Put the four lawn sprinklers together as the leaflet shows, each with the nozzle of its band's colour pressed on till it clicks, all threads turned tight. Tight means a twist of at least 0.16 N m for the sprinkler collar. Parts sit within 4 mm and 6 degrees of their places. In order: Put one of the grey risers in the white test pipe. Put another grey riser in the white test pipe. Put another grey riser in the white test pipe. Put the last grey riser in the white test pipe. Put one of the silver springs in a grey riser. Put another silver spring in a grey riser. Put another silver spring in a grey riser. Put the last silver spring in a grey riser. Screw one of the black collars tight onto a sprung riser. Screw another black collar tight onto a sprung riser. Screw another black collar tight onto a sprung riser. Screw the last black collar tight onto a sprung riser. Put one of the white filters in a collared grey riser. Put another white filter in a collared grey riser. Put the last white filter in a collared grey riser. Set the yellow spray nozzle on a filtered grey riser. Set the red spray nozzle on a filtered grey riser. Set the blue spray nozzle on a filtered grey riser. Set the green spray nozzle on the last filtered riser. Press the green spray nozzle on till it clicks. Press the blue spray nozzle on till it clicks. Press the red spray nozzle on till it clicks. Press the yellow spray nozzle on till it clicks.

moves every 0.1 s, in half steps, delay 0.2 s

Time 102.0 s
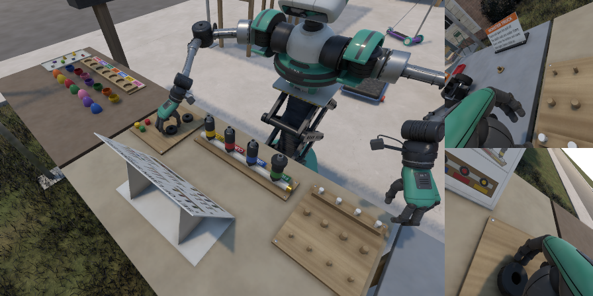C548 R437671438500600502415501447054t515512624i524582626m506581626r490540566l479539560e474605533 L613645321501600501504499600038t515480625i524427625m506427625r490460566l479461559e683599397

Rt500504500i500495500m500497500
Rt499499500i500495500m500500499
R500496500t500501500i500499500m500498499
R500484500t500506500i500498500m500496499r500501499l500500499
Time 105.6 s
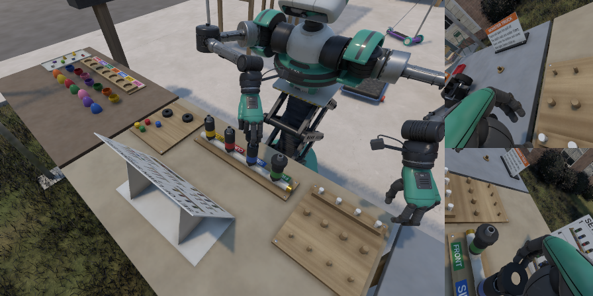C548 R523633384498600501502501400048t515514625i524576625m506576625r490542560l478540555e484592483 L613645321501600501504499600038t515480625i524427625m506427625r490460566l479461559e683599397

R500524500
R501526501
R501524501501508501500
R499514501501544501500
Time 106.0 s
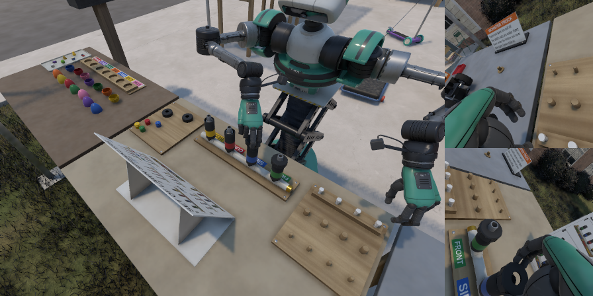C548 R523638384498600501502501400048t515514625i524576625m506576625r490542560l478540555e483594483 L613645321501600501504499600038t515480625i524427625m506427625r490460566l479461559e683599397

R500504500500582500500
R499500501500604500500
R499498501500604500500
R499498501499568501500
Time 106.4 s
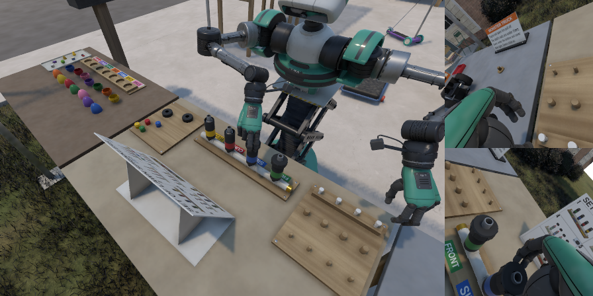C548 R523641384499600503464502407047t515514625i524577626m507576625r490542560l478540555e487591477 L613645321501600501504499600038t515480625i524427625m506427625r490460566l479461559e683599397

R500498500499528501500
Rt502506499
hold
R499500501t501504500m500498500
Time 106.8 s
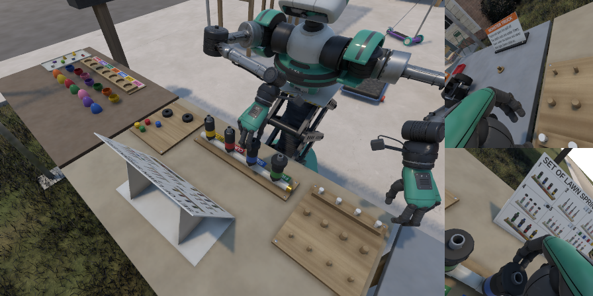C548 R523641384499600502430501428047t515514625i524577626m507576625r490542560l478540555e492590472 L613645321501600501504499600038t515480625i524427625m506427625r490460566l479461559e683599396

R499502499t499501500i500499500m500499500
R499506499497500500500t499500500i500501500m500501500
R497506500t499499500i500502500m500502500
R496504498t500499500i500503500m500503500
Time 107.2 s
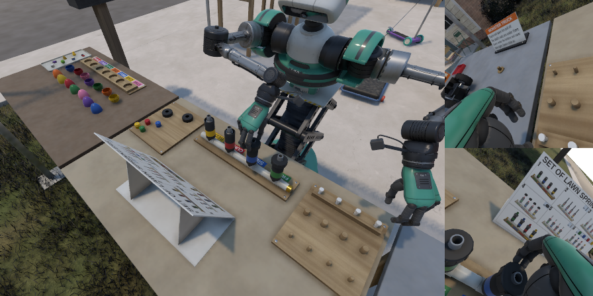C548 R523641384499600502430501428049t515512625i524576626m506576625r490542560l478540555e492590472 L613645321501600501504499600038t515480625i524427625m506427625r490460566l479461559e683599397

R493500493t500498500i500503500m500503500
R492500486t500496500i500507500m500507500r500500501l500500501
R497502465499496501500t500496500r500500502l500500502
R501502445499490501500m500505500r500500503
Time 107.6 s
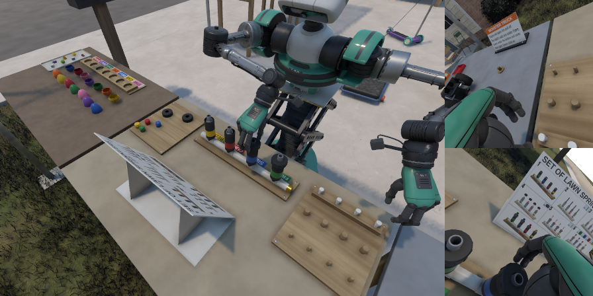C548 R522641383499600501430501428057t515508625i524580626m507579625r490542560l478540555e492590472 L613645321501600501504499600038t515480625i524427625m506427625r490460566l479461559e683599397

R488502440500488500500t502505500r499500503l500500502
R466502449500488500500t500510501
R447502475499486501500t496512500r500500502l500500502
R440502506499486501500t491512500r500500502
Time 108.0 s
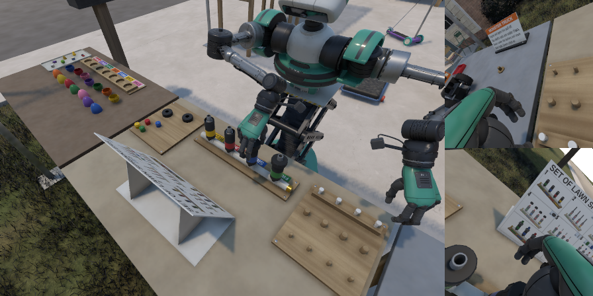C548 R521642373500600502435501424072t521498624i524585626m507585625r490541563l478540557e496592466 L613645321500600501504499600038t515480625i524427625m506427625r490460566l479461559e683599397

R452504536499486501500t489508500
R477504554500484500500t486498500r500499501l501499501
R514504556500484500500t489491500r500499501
R542504542500486500500t493488500
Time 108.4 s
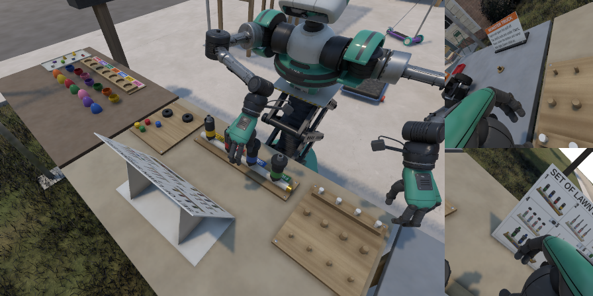C548 R511642374499600501442500419050t518520624i524585626m507585625r490541565l478540559e490592474 L613645320501600501504499600038t515480625i524427625m506427625r490460566l479461559e683599396

R562504516500486500500t498487500
R564502489500486500500t504489500
R552502462501486499500t510494501
R527502444500486500500t514501502
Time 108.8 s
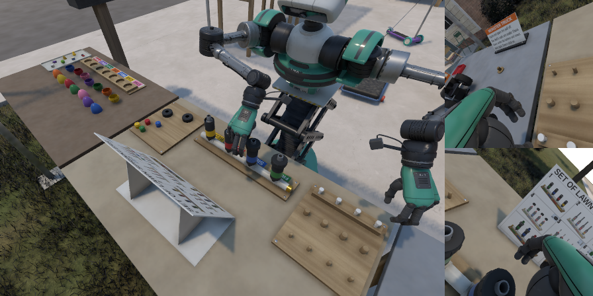C548 R519642381499600501450500413065t502505623i524585626m507585625r490540566l479539559e489592475 L612645321501600501504499600038t515480625i524427625m506427625r490460566l479461559e683599397

R492502439499488499500t513507502
R462504451500488500500t505512501
R446504480500486500500t498514500
R442502511499486501500t493512500
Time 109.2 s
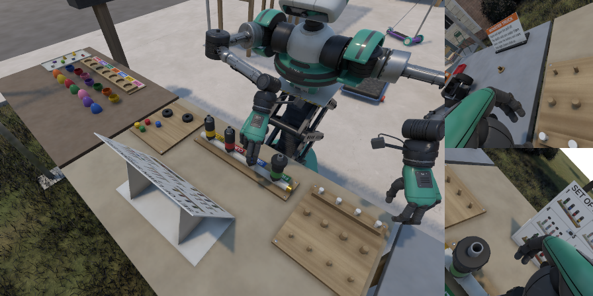C548 R524642371499600501458501409074t523496624i524585626m507585625r490540566l479539559e494593469 L614645321500600501503499600038t515480625i524427625m506427625r490460566l479461559e683599397

R453504541499486501500t487506500
R481506559500484500500t485495501
R519506559500484500500t488488501
R551506546500484500500t494484501
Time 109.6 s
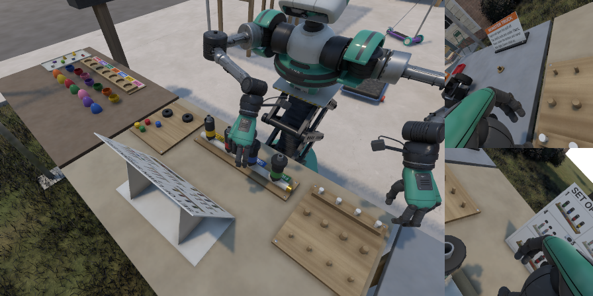C548 R514642373499600501466501406048t519522623i524585626m507585625r490540566l479539559e487594476 L613645320501600501504499600038t515480625i524427625m506427625r490460566l479461559e683599396

R567502516500486500500t500485500
R571502485500486500500t506490500
R555502454500486500500t510497501
R529502435499488499500t511504501
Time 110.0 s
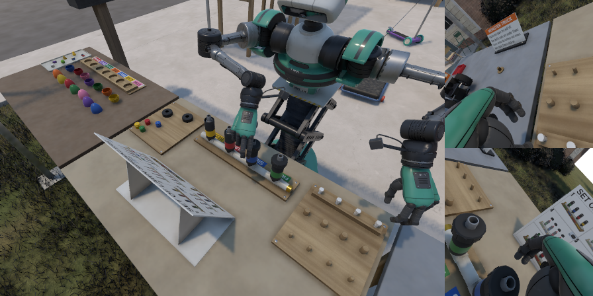C548 R522643381499600501476501403068t504502623i524585626m507585625r490540566l479539559e487594477 L613644321501600501504499600038t515480625i524427625m506427625r490460566l479461559e683599397

R487504430499488499500t505508501
R452504443500486500500t500510500
R431502482500486500500t496509500
R426500523499486499500t492506500
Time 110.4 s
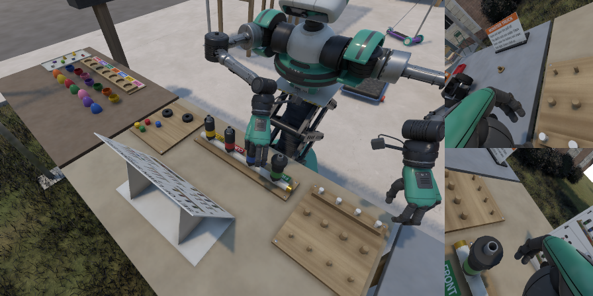C548 R526644368499600501485501401069t523501624i524585626m507585625r490540566l479539559e494596469 L613645321500600501504499600038t515480625i524427625m506427625r490460566l479461559e683599397

R448498562499486499500t492501500
R486498582499486501500t494496500
R534494578499486501500t498497500
R560492562500488500500t500498500
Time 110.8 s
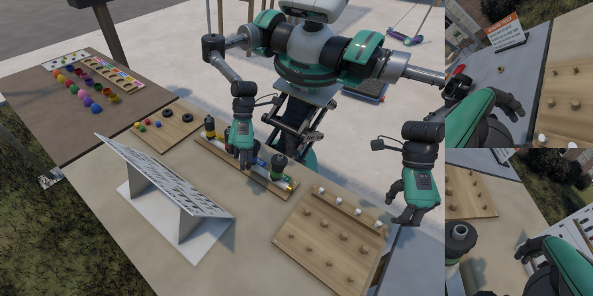C548 R514644374499600501494501400059t515511624i524585626m507585625r490540566l479539559e485597479 L612645321501600501504499600038t515480625i524427625m506427625r490460566l479461559e683599396

R548492534501492499500t501499500
hold
R501500501
R500500500
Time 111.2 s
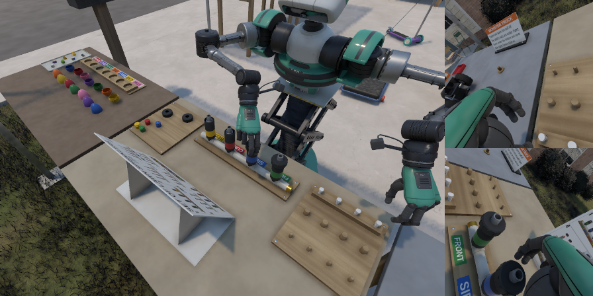C548 R523643385499600500501500400061t514509624i524585626m507585625r490540566l479539559e482596484 L613645321500600501504499600038t515480625i524427625m506427625r490460566l479461559e683599397

Rt501503500i500498500m500497500
Rt501506500i500495500m500495500
Rm500495500
Rt500505500i500495500m500495500
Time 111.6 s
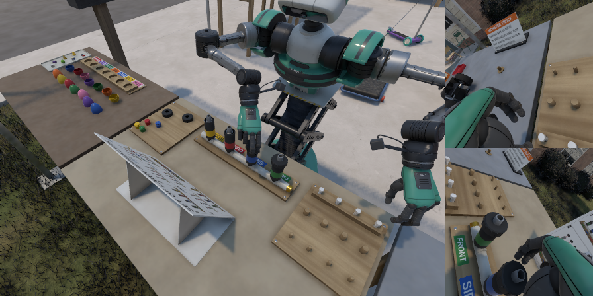C548 R523643385499600501501501400059t515510624i524584626m507584625r490540566l479539559e482596483 L613645321501600501504499600038t515480625i524427625m506427625r490460566l479461559e683599397

Rt500504500i500495500m500495500
Rt500504500i500495500m500495500
Rt500503500i499498500m500498500
Rt501512498i499494499m500495498r500500498l500500498
Rt501522496i499490498m499491497r500500497
Rt502524495i499488498m499489497l501500497
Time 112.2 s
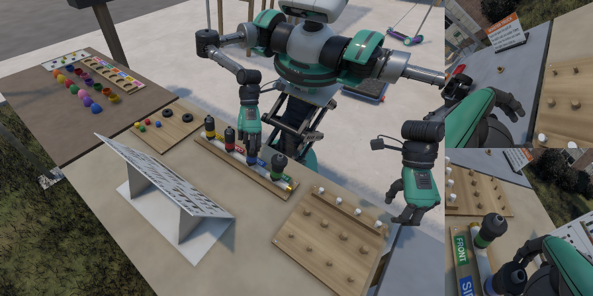C548 R523643385499600501501501400047t515515624i524578626m506578625r490540565l479539559e483596483 L613645321501600501504499600038t515480625i524427625m506427625r490460566l479461559e683599397

R500500500500506500500t501525495i499487498m500487497r500500497
R501500501500542500500r500500497l501501498
R503502500500582500500i498487498l500500498
R503502500500606500500t504524495r500500497l500500498
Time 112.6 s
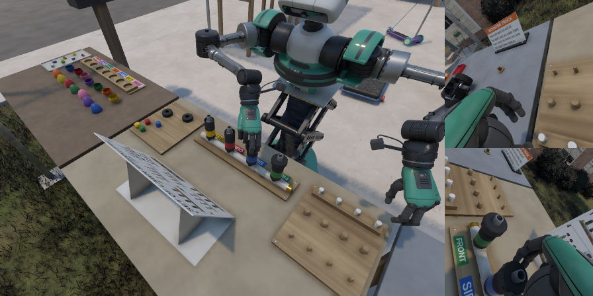C548 R523643385500600501490501400045t514517624i525577625m506577625r490540562l479540556e483595483 L613645321501600501504499600038t515480625i524427625m506427625r490460566l479461559e683599397

R501502499500610500500
R500502500501612499500t509524495r500501497l500501498
R499502501501612499500t512524495l500501498
R501502501500612500500t517524495m498486496r500501498l500501498
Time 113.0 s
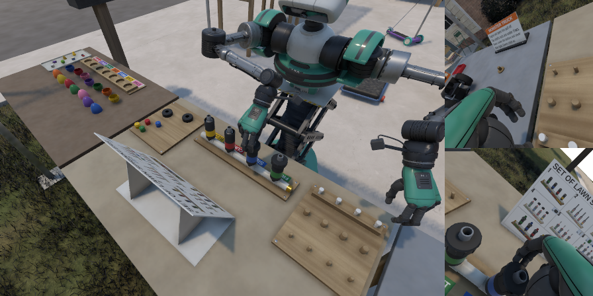C548 R523643384500600501425501434044t505518623i525576625m508578625r490540559l479540554e492592471 L613645321501600501504499600038t515480625i524427625m506427625r490460566l479461559e683599396

R506500497500604500500t521524496i497488498m498488497r500501498e579496435
R507500496503570500500t522524495i497487497m499491497l500501499
hold
Rt520525494r499502499
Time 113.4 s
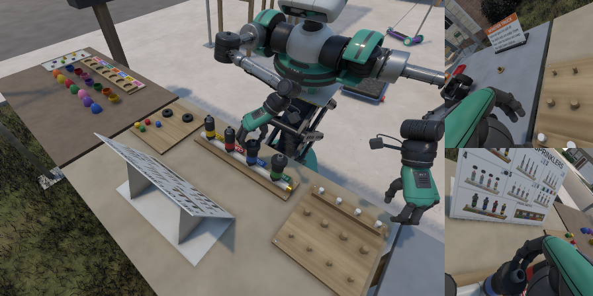C548 R523643385500600501400500494043t507518624i525576625m506575625r490542556l478541551e505591460 L613644321501600501504499600038t515480625i524427625m506427625r490460566l479461559e683599397

R503500497499502499500
hold
hold
R502498496t512519496i497489498m500491498
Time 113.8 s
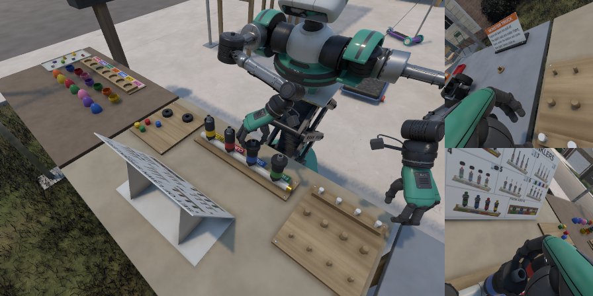C548 R523643385500600501400500496044t512518624i525577625m506577625r489543556l478542551e506591459 L613645321501600501504499600038t515480625i524427625m506427625r490460566l479461559e683599397

Rt504506500i499496500m500497500
Rt499500500i500501500m500501500
R502494496t500499500
R503478497t501499500i500502500m500502500
R501458499t502498500i500502500m500502500
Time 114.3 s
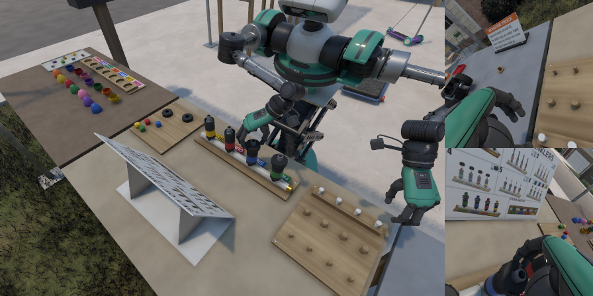C548 R523643385500600501400500497048t510516624i525579625m506579625r489543556l478542551e507591459 L613645321501600501504499600038t515480625i524427625m506427625r490460566l479461559e683599397

R501440501t501494500i500506500m500505500r500499501l500499501
R497434506t502489500i499510500m500510500l500500503e503458509
R475446526500496500500t503491500i499507500m500507500r500498506l501498505e482438530
R452466551500492500500r500499504l501499503e454430559
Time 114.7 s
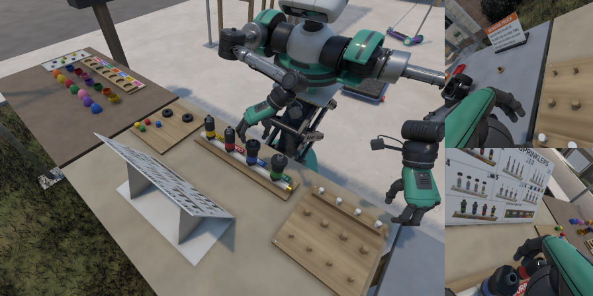C548 R523632385501600501400501497059t512510624i525585626m506584625r490542556l478541552e507585459 L613645321501600501504499600038t515480625i524427625m506427625r490460566l479461559e683599396

R432484574500488500500t502499500r500499507l501498505e435442583
R425494584500488500500l501499504e426466594
R422502586501488499500r500499505l501499503e426490596
R421498585501486499500r500500502
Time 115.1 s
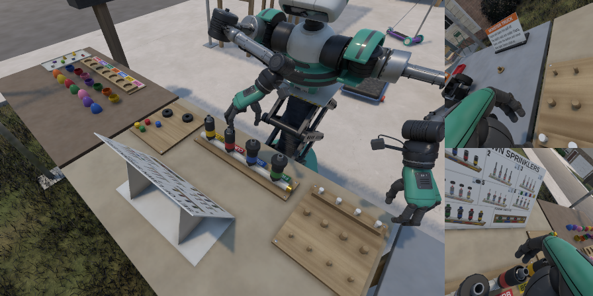C548 R511628398500600500401500490068t515505624i524588625m506588625r490541564l478539558e495574475 L613645321501600501504499600038t515480625i524427625m506427625r490460566l479461559e683599396

R422502586503486500500r500500501
R422502586501486501500
R422502584501488501500
R421504585501488501500
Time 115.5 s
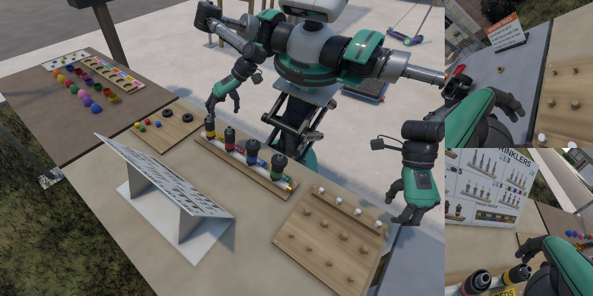C548 R495628415501600501402501480068t515505624i524588625m506588625r490540566l479539559e482575497 L613645321501600501504499600038t515480625i524427625m506427625r490460566l479461559e683599397

R422506584500488500500
R425512584500486500500
R429532580501486501500
R434554573501486501500
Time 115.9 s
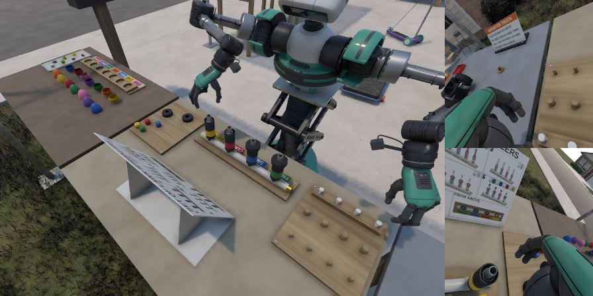C548 R479630432501600500404501471068t515505624i524588625m506588625r490540566l479539559e476581521 L613645321501600501504499600038t515480625i524427625m506427625r490460566l479461559e683599397

R440572564500488500500
R444580560500488500500
R447584558501486501500
R448584556501486501500
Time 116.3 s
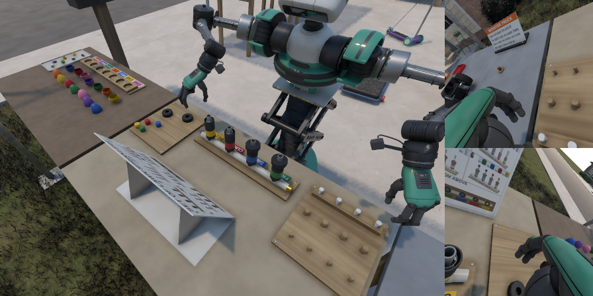C548 R466643446500600501408501462068t515505624i524588625m506588625r490540566l479539559e477591540 L613645321501600501504499600038t515480625i524427625m506427625r490460566l479461559e683599397

R451578553500488500500
R457570548500490500500
R469552534500492500500
R482532522
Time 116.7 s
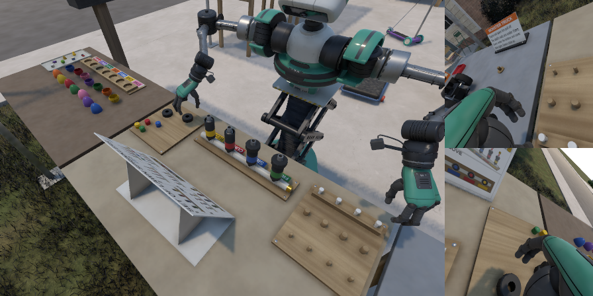C548 R456659457500600501411501453068t515505624i524588625m506588625r490540566l479539559e481599553 L613645321501600501504499600038t515480625i524427625m506427625r490460566l479461559e683599397

R493514510
hold
hold
R500498500
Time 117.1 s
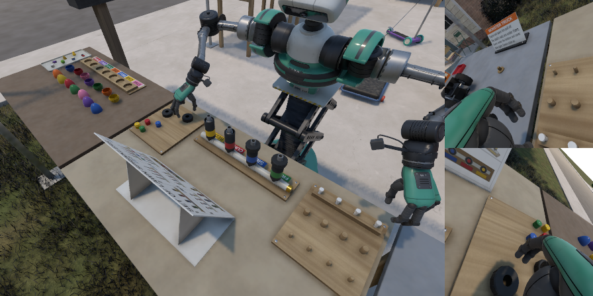C548 R453664460500600501412501452068t515505624i524588625m506588625r490540566l479539559e482600555 L613645321501600501504499600038t515480625i524427625m506427625r490460566l479461559e683599397

R500500500t500504500i500498500m501497500
R500512500t500506500i500495500m501495500
R501526499t500506500
R501532499t500505500i500495500m500495500
R500532500t500505500i500495500m500495500
R500518500499498501500t500504500i500495500m500495500
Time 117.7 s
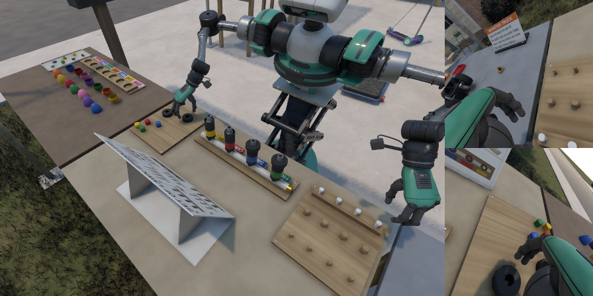C548 R453667459500600501412501452058t515511624i524584625m507583625r490540566l479539559e481601554 L613645321501600501504499600038t515480625i524427625m506427625r490460566l479461559e683599397

Rt500504500i500495500m500495500
Rt500504500i500495500m500495500
R500500500t500499500i500498500m499500500
Rt500504500i499499500m500499500
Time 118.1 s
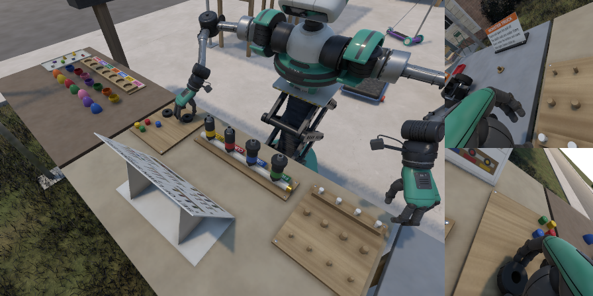C548 R453671459500600501413500451049t515514624i524578626m507578626r490540566l479539559e481601554 L613645321501600501504499600038t515480625i524427625m506427625r490460566l479461559e683599397

Rt500506499m500499499r500500497l500501498
R500496500i499498499m500497499l501500497
R500484500r500500497
R503466497i500496500r500500497l500500498
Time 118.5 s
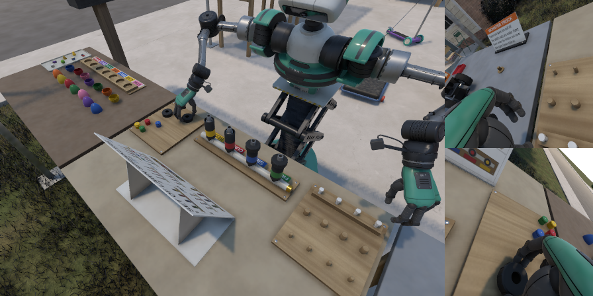C548 R453671459500600501413500451048t515515624i524578626m506578625r490541564l479539558e481601554 L613645321501600501504499600038t515480625i524427625m506427625r490460566l479461559e683599397

R515444484500492500500i500497500l500501498
R529428467500482500500r500501498
R540418452500474500500
R546418444500470500500e484468468
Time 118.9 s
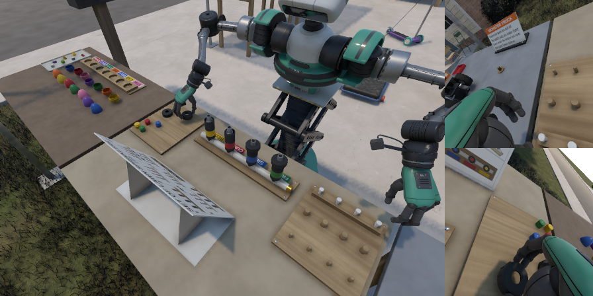C548 R455663457500600501415500448048t515515624i524578625m506577625r490540561l479540555e481600554 L613645321501600501504499600038t515480625i524427625m506427625r490460566l479461559e683599397

R550420440500470500500e484464463
R550418440500470500500
R552420441500468500500
R552420441500468500500
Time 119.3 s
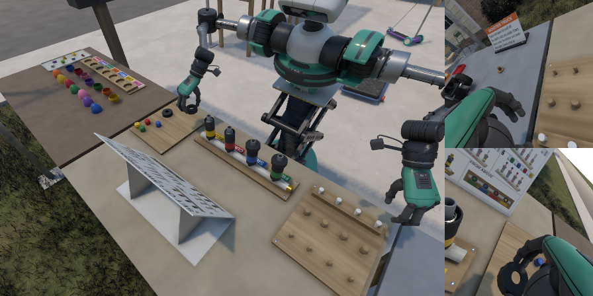C548 R465646446499600501427500432048t515515624i524578625m506577625r490541560l479540555e479593547 L613645321501600501504499600038t515480625i524427625m506427625r490460566l479461559e683599397

R553428437500468500500
R558438433500468500500
R564464424499468499500
R568490417499468499500
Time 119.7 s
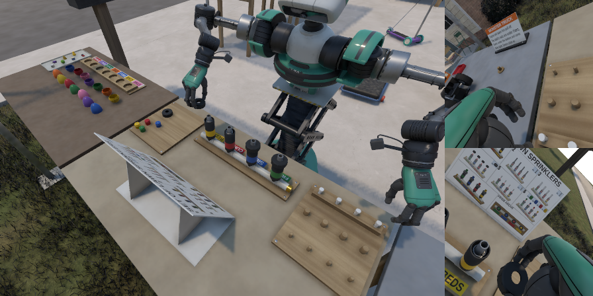C548 R476630433499600501445500417048t515515624i524578625m506577625r490541560l479540555e476586536 L613645321501600501504499600038t515480625i524427625m506427625r490460566l479461559e683599397

R571504415499468499500e496478416
R572506416500470500500e502476414
R569508422500472500500
R562514429499472499500
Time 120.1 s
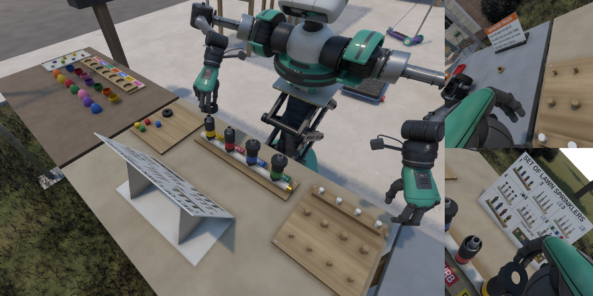C548 R490628416499600501465501406048t515515624i524578625m506577625r490541560l479540555e476581519 L613645321501600501504499600038t515480625i524427625m506427625r490460566l479461559e683599397

R544512445497478500500
R528512466497486500500
R513506485
R504502496
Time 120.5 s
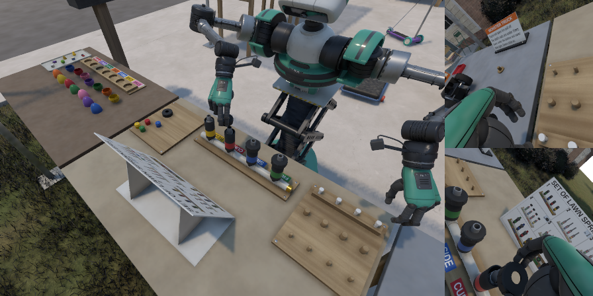C548 R502630403499600501482501402048t515515624i524578625m506577625r490541560l479540555e477581506 L613645321501600501504499600038t515480625i524427625m506427625r490460566l479461559e683599396

hold
hold
R500506503503500497500
R500512503504500496500
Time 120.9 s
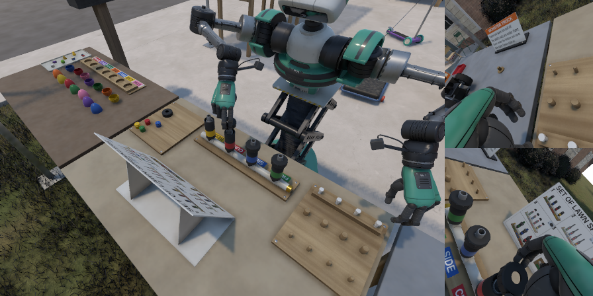C548 R503631402499600500483500401048t515515624i524578625m506577625r490541560l479540555e477582506 L613645321501600501504499600038t515480625i524427625m506427625r490460566l479461559e683599397

R501518501504500496500
R501522501
R500526500
R499528501
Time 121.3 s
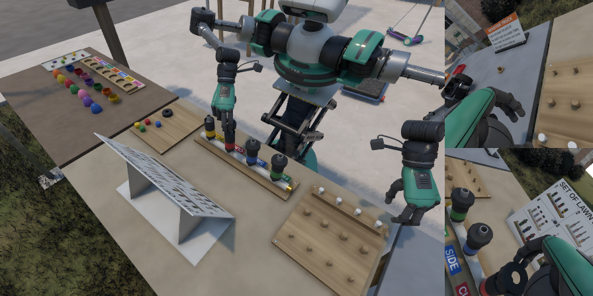C548 R503634402501600503483503401048t515515624i524578625m506577625r490541560l479540555e477583505 L613645321501600501504499600038t515480625i524427625m506427625r490460566l479461559e683599397

R499528501
R501524501500508500500
R501514501500542500500
R501504501500580500500e515472464
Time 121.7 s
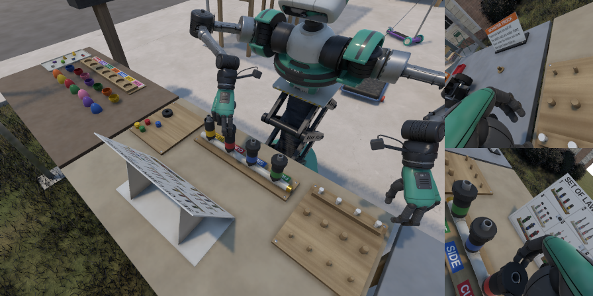C548 R503640402502600503482503402048t515515624i524578625m506577625r490541560l479540555e476585505 L613645321501600501504499600038t515480625i524427625m506427625r490460566l479461559e683599397

R500500500500602500500
R500500500500604500500
R500500500500572500500
R500500500500532500500t502505500
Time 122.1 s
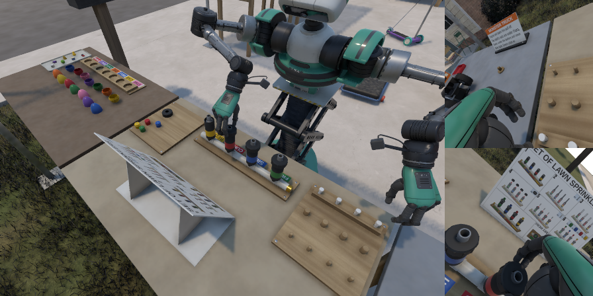C548 R503641403503600501427503432048t514515624i524578625m506577625r490541560l479540555e480580495 L613645321501600501504499600038t515480625i524427625m506427625r490460566l479461559e683599397

hold
R500500500500500500500
R500500500i500498500
R499502499501500504500t500502500i500499500m500499500
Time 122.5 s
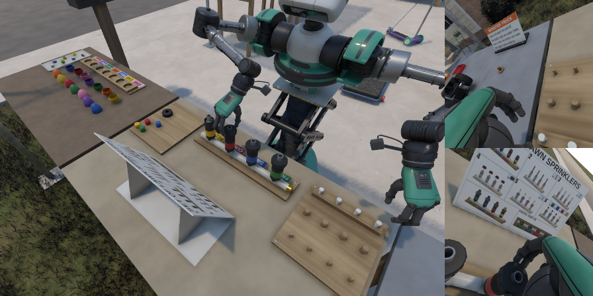C548 R503641403503600500418503443048t515514624i524577625m506577625r490541560l479540555e482580492 L613645321501600501504499600038t515480625i524427625m506427625r490460566l479461559e683599397

R500504497501500507500t499500500i500501500m500501500
R499504496t500499500m500502500
R496504496t500498500i500503500m500503500
R490502495t500498500i500503500m500503500
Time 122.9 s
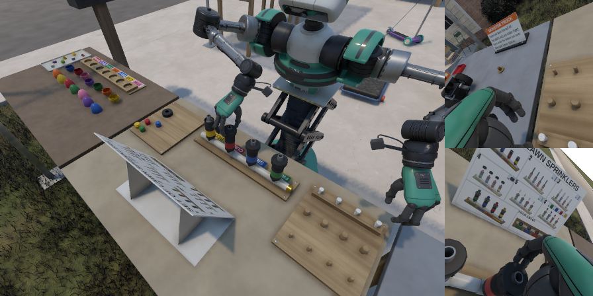C548 R503641402500600501418500442050t514512624i524578625m506577625r490541560l479540555e483579490 L613645321501600501504499600038t515480625i524427625m506427625r490460566l479461559e683599397

R488500490t501496500i500506500m500506500r500500501
R490500469500496500500t501497500i500505500m500506500r500500502l500500502
R492502447500490500500i500504500
R478502441500488500500t502505500r500500502
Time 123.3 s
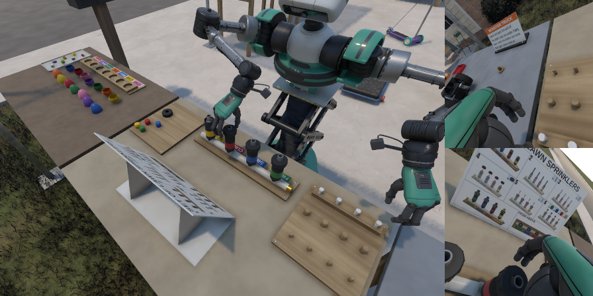C548 R501641400500600501419501442066t513502624i524583625m506583625r490541561l479540555e483580489 L613645321501600501504499600038t515480625i524427625m506427625r490460566l479461559e683599397

R458504452499488501500t500509500r500500502l500500502
R444504484499488501500t496510500r500500502
R443502515499486501500t492510500r500500502l500500502
R460504542500486500500r500500502e477496552
